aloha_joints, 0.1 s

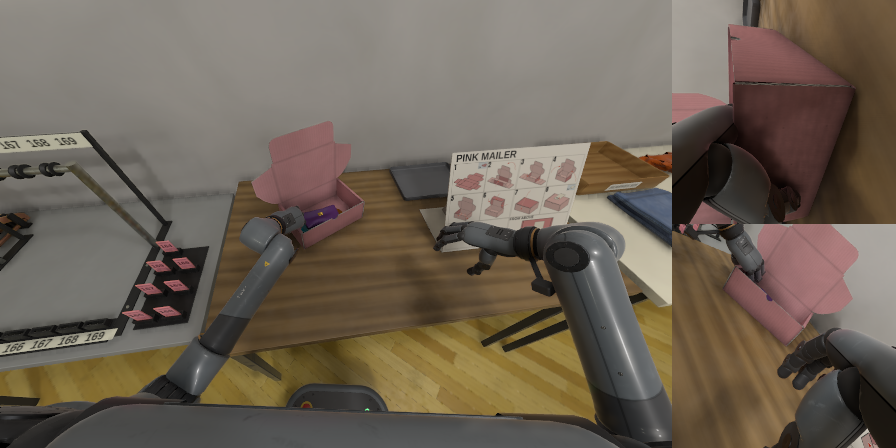R joints -15 36 16 138 69 -79 -25, 430 -280 916, 12 13 -98, 69 70 18, 73, tips 17 2 123, 28 92 125, 6 91 125, -17 91 121. L joints 4 16 -23 106 0 -47 -37, 614 175 815, 60 38 -70, -57 82 -5, 4, tips 16 -36 122, 24 -56 124, 6 -57 123, -13 -56 121. Torso joints 630. Base. Head 2 49. Camera 127 2 1381, 65 2 -76, 3 -100 0
[0.077, 0.287, -0.403, 1.845, 0.001, -0.822, -0.646, 0.04, 0.016, -0.036, 0.122, 0.024, -0.056, 0.124, 0.006, -0.057, 0.123, -0.013, -0.056, 0.121, -0.256, 0.636, 0.274, 2.404, 1.204, -1.380, -0.437, 0.76, 0.017, 0.002, 0.123, 0.028, 0.092, 0.125, 0.006, 0.091, 0.125, -0.017, 0.091, 0.121, 0.630, 0.000, 0.000, 0.000, 0.032, 0.861]

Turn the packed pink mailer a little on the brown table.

[0.068, 0.337, -0.420, 1.861, 0.081, -0.788, -0.693, 0.00, 0.021, -0.065, 0.108, 0.023, -0.040, 0.116, 0.006, -0.050, 0.120, -0.012, -0.051, 0.118, -0.254, 0.637, 0.273, 2.403, 1.204, -1.381, -0.435, 0.76, 0.017, 0.002, 0.123, 0.027, 0.091, 0.125, 0.006, 0.091, 0.125, -0.016, 0.091, 0.121, 0.629, 0.000, 0.000, 0.000, 0.032, 0.861]
